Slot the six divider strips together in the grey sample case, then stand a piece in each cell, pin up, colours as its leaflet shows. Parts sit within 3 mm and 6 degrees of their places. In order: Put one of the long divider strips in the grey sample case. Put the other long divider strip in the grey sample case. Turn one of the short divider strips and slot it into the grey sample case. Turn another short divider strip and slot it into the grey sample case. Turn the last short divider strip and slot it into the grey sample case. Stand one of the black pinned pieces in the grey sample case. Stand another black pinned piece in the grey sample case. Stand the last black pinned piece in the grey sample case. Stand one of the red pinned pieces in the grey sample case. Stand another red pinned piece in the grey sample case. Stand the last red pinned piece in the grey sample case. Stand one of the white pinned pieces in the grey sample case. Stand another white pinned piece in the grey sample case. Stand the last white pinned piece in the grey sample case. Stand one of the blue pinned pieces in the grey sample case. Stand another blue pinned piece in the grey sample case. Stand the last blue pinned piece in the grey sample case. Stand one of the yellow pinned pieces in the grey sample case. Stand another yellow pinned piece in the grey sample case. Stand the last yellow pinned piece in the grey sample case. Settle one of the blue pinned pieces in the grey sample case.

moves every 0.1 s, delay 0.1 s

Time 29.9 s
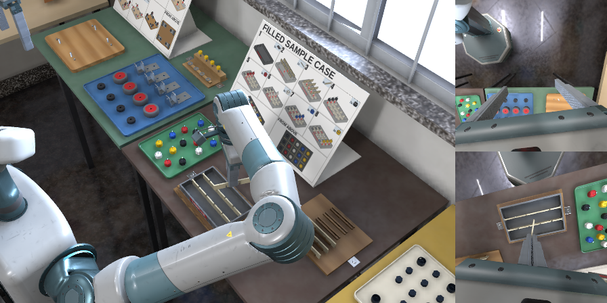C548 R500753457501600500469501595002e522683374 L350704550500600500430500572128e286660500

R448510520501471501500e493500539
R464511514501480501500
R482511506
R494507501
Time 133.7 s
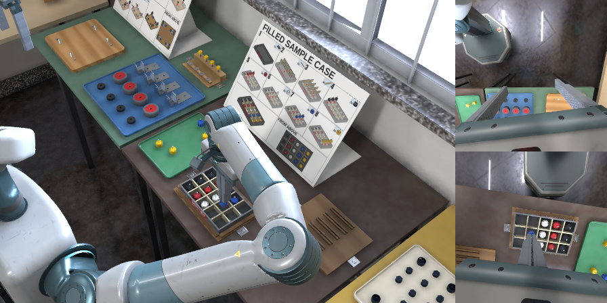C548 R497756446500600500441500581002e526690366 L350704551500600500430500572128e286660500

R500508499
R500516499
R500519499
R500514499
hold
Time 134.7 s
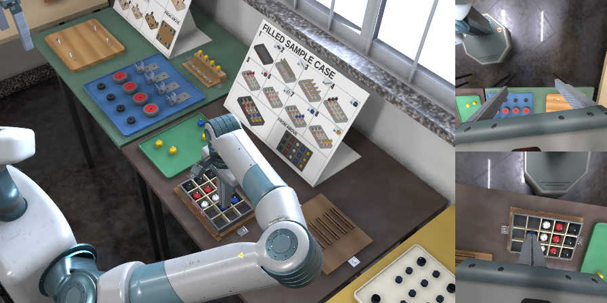C548 R497762446500600500441500581002e527693367 L350704550500600500430500572128e286660500

hold
hold
hold
R499500499500500500522
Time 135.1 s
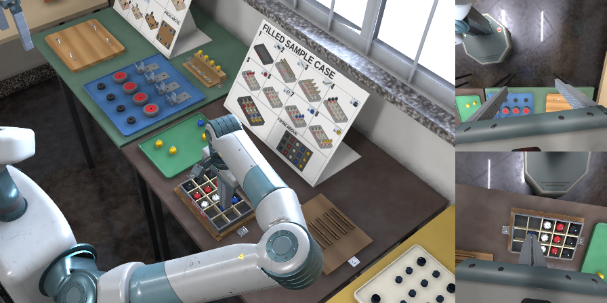C548 R498762446500600500441500581002e527693366 L350704550500600500430500572128e286660500

hold
hold
hold
R500496499e498495499
R500489499
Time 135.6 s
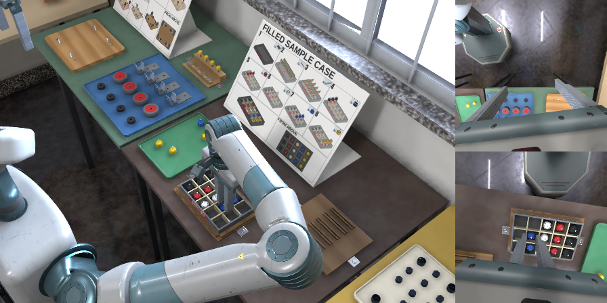C548 R497762446500600500441500581024e527693366 L350704550500600500430500572128e286660500

R498484508
R494483524
R490486541
R487490554e490488554
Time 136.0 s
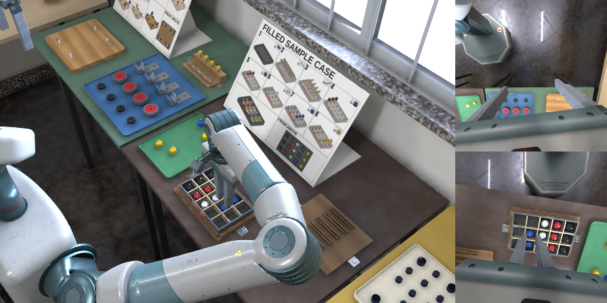C548 R497758448500600500441500581024e526690369 L350703550500600500430500572128e286660500

R485493560e486489561
R485495563e484491562
R485496564e482495562
R485497564e480498561
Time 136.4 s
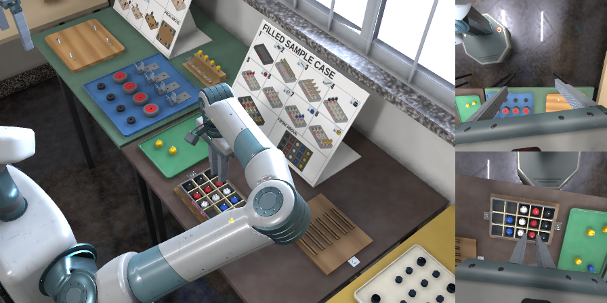C548 R493756467500600499441501581024e522686388 L350704551500600500430500572128e286659500

R485498564e477501561
R485499564
R485500564
R485501564
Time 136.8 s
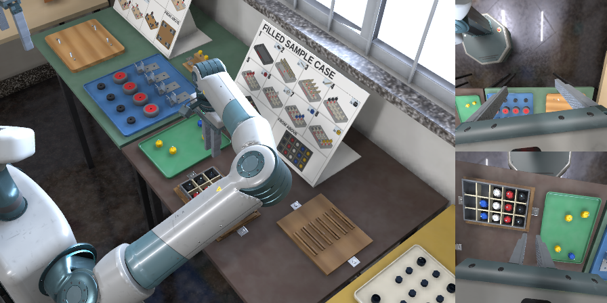C548 R488755489500600499441501581024e514686409 L350704551500600500430500572128e286659500

R486501563
R486502563
R486503561e460513554
R487506557
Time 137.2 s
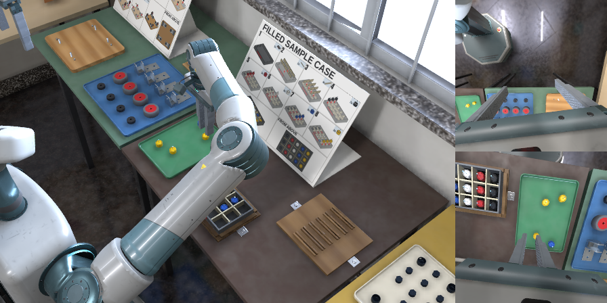C548 R483756511499600499441501581024e504690429 L350704551500600500430500572128e286659500

R490508544
R495509526
R499507510
hold
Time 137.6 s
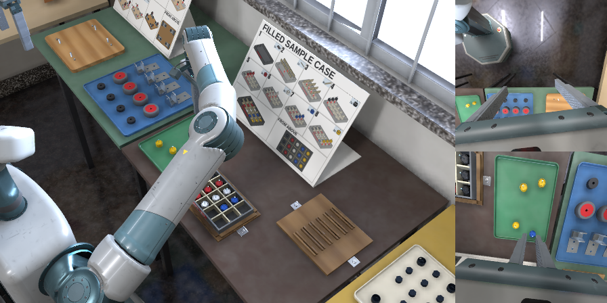C548 R479759528500600499441501581024e492695444 L350704551500600500430500572128e286659499

hold
hold
hold
R500506498
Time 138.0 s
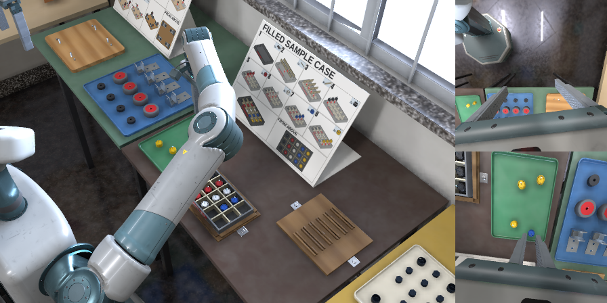C548 R479759528500600500441500581024e493695444 L350704550500600500430500572128e286659499

R500511498
R500513498
R501510499501500500500
hold
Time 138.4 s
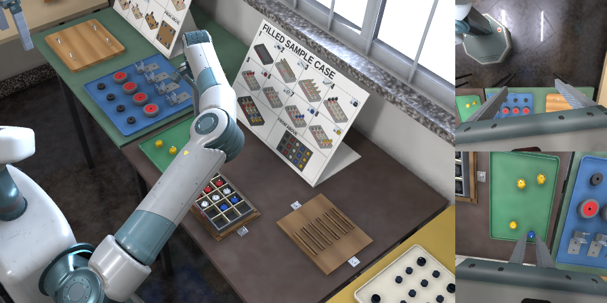C548 R479763528500600500441500581024e494697444 L350704551500600500430500572128e286659499

hold
hold
hold
R500499499500500500476
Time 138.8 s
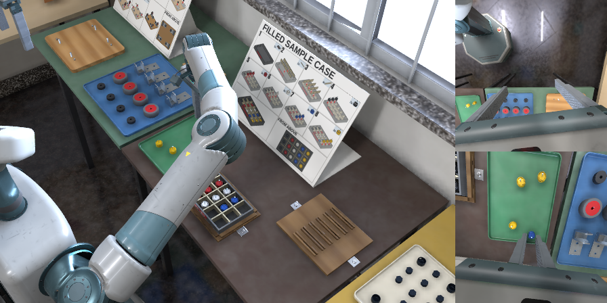C548 R480764528500600500441500581024e494697443 L350704551500600500430500572128e286659499

hold
hold
hold
R499492499
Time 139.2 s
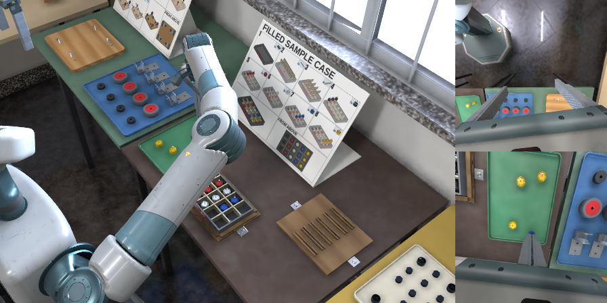C548 R480764528500600500441500581002e494697444 L350704551500600500430500572128e286659499

R499479498
R501471489
R503472473
R506480455
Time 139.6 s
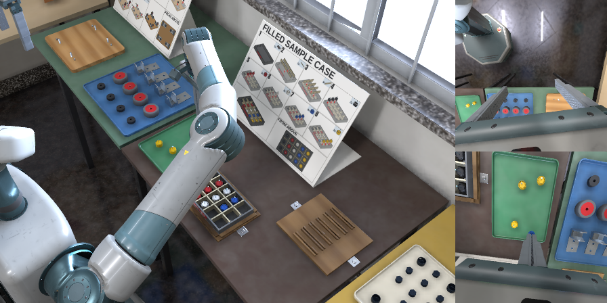C548 R480758527500600501441500581002e493694443 L350704551500600500430500572128e286659499

R508486441e534479451
R509491433
R508493430
R508496429
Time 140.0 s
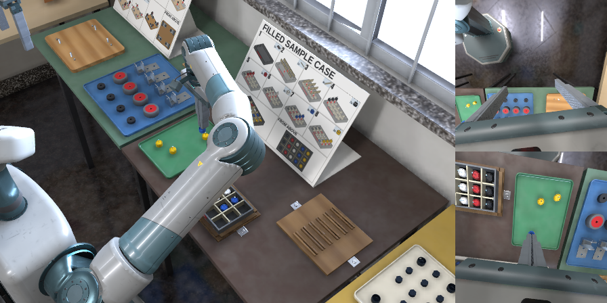C548 R482753508501600501441499581002e504687428 L350704550500600500430500572128e286659500

R508496430e529492442
R509497430e526493441
R509498429e523495440
R509499429e522499439
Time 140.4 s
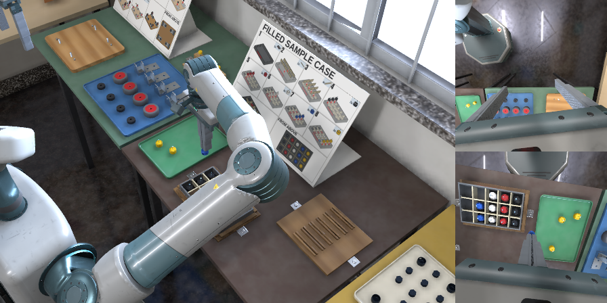C548 R485752482501600502441499581002e516683402 L350704551500600499430500572128e286659500

R509500429e519502439
R509500429e517504438
R509500429e515507437
R508502432e512509438
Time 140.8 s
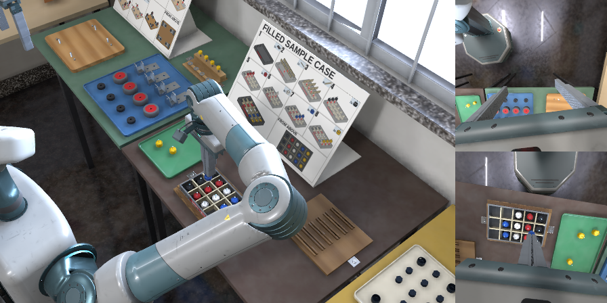C548 R487752462500600501441499581002e521683386 L350704550500600499430500572128e286660500

R508503436
R506507450
R504511470
R501512487
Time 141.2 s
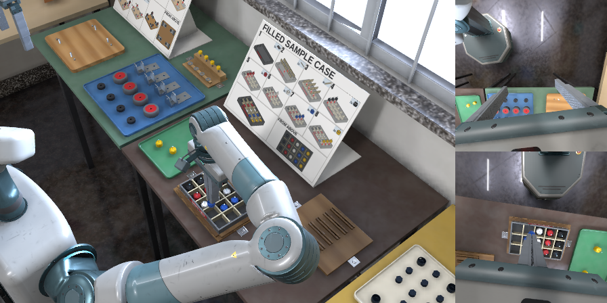C548 R490754442500600501441499581002e524687365 L350703550500600500430500572128e286660500

hold
hold
hold
hold
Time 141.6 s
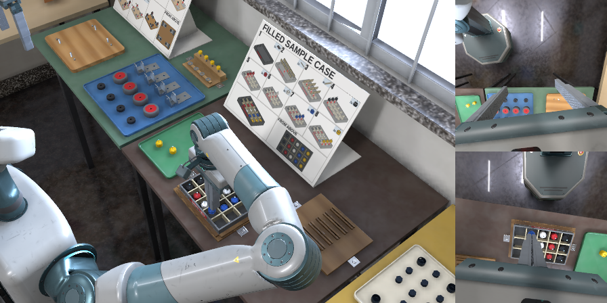C548 R490756441500600500441500581002e525689363 L350704551500600500430500572128e286660500

R501509500
R501517500
R501519500
R501514500
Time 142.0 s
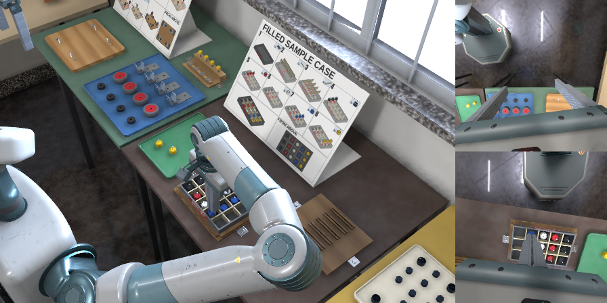C548 R490760441500600500441500581002e526690364 L350704550500600500430500572128e286660500

Re500500502
R500502499
hold
hold
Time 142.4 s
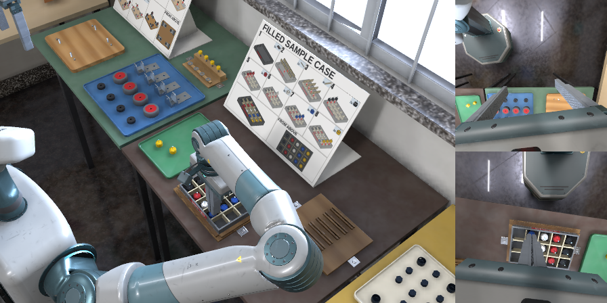C548 R490762441500600500441500581002e526691364 L350704550500600500430500572128e286659500

R500500499500500500522
hold
hold
hold
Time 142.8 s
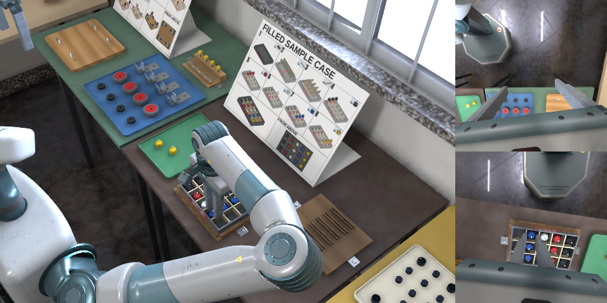C548 R490762441500600500441500581024e526691364 L350704550500600500430500572128e286660500

R499498499
R499492499
R499486502
R498483516
R496484533
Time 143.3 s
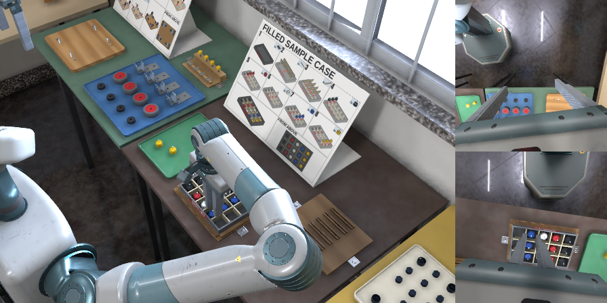C548 R490760441500600500441500581024e526690364 L350704550500600500430500572128e286660500

R495488549e491487550
R494491559e489488558
R493494564e487491562
R493496565e485495562
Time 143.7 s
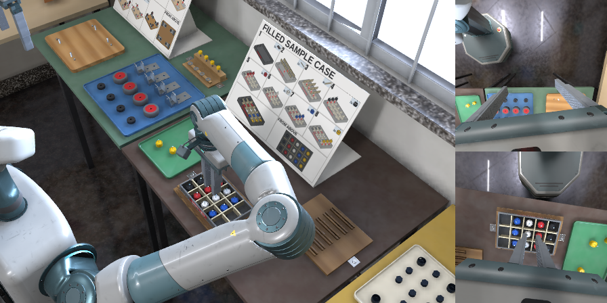C548 R489756458500600500441500581024e523686377 L350704551500600500430500572128e286659500

R493498565e483498562
R493498565
R493499566
R493500566
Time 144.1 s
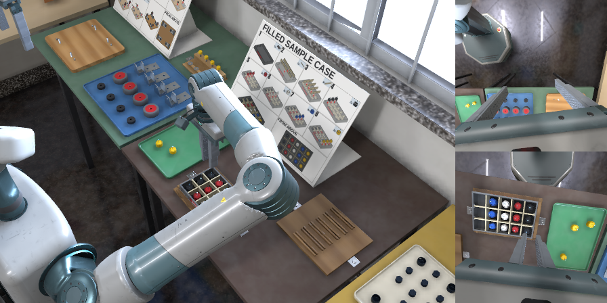C548 R486755482500600499441500581024e517685403 L350704551500600500430500572128e286659500

R493502566
R493503565e471509557
R494505561
R495507553
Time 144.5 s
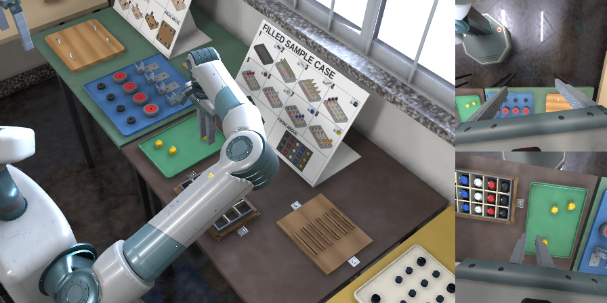C548 R484756505499600499441500581024e508688423 L350704551500600500430500572128e286660500

R497508535
R499509518
hold
hold
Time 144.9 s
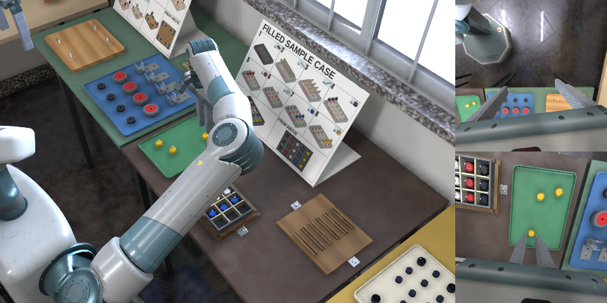C548 R483759514500600500441500581024e503691431 L350704551500600500430500572128e286660499

hold
hold
R500506498
R500512498
R500514498
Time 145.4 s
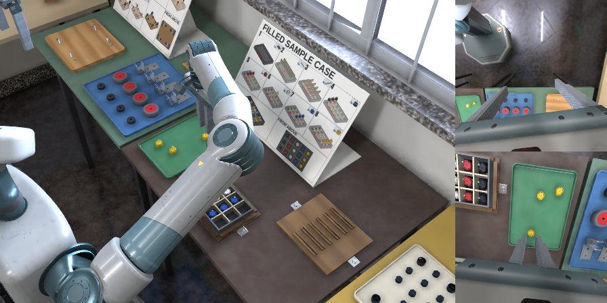C548 R483760514500600500441500581024e503692431 L350704551500600500430500572128e286660499

R500510499500501500500
R500505499
hold
hold
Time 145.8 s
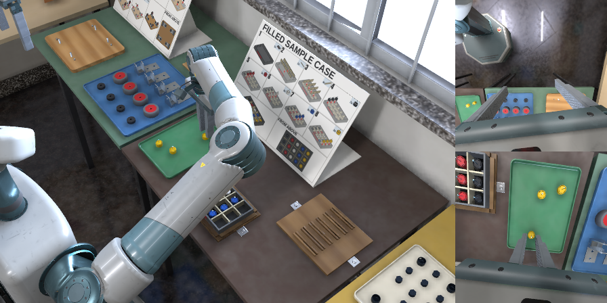C548 R483764514500600500442500581024e504694431 L350704551500600500430500572128e286660499

hold
R500499499500500500476
hold
hold
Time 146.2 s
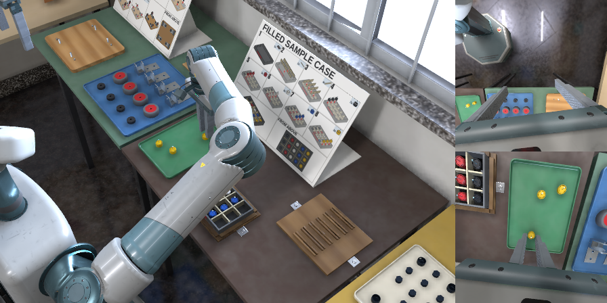C548 R483764514500600500442500581009e504694431 L350704551500600500430500572128e286660499

hold
R500496498
R500485498
R501473496
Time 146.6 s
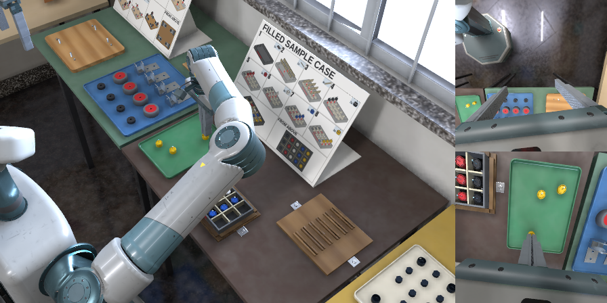C548 R483764514500600500442500581002e504693431 L350704551500600500430500572128e286660499

R506470484
R512476468e514485471
R518484451e524486456
R522489442e529489447
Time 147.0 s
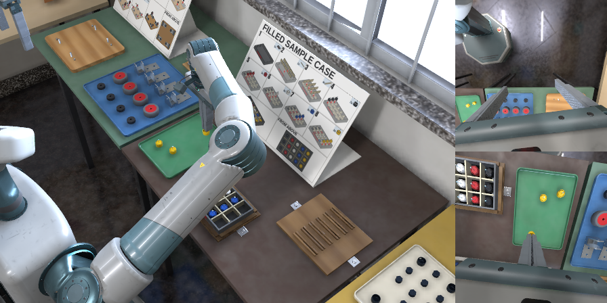C548 R485756510501600500442500581002e505690427 L350704551500600500430500572128e286660499

R524492437e529493444
R524494436e528497441
R524496435e526500440
R524497435e524502439
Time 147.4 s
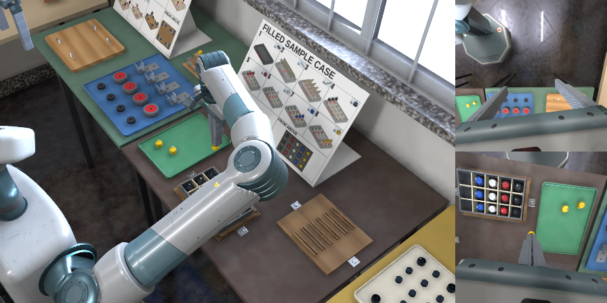C548 R492753490500600501441500581002e515686408 L350704550500600500430500572128e286659500

R524499435e521504439
R525499435e518506438
R525500435e516509437
R524501436e513511437
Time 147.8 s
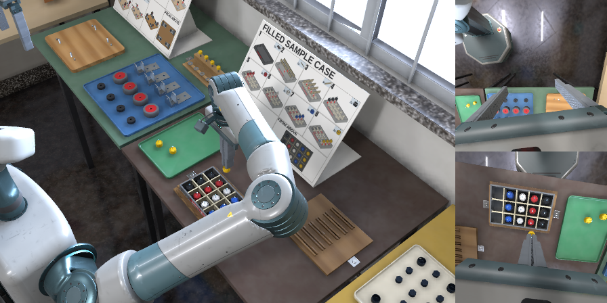C548 R500752469500600501442500581002e522687386 L350704550500600500430500572128e286660500

R522502440
R520504446
R514509463
R507512481
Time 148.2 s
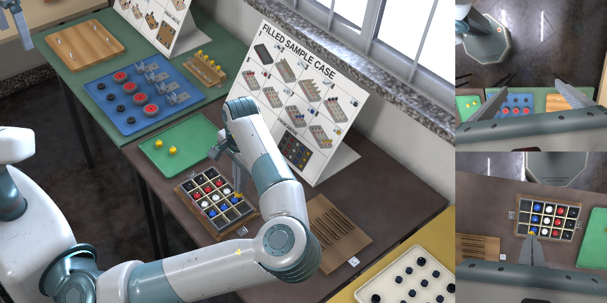C548 R508753449500600501442499581002e526691366 L350704550500600500430500572128e286660500

R502510494
hold
R499501499
hold
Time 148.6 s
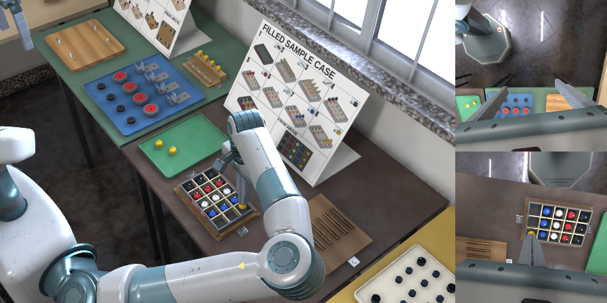C548 R510756444500600500442500581002e527694361 L350704551500600500430500572128e286660500

hold
hold
R500509500
R501518500
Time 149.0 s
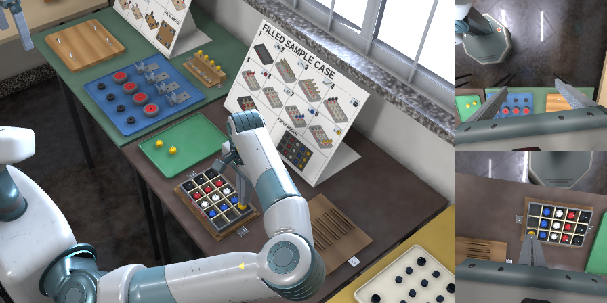C548 R510756444500600500442500581002e527694361 L350704550500600500430500572128e286660500

R501520500500499500500
R501514500e502505500
hold
R499502499501500500500
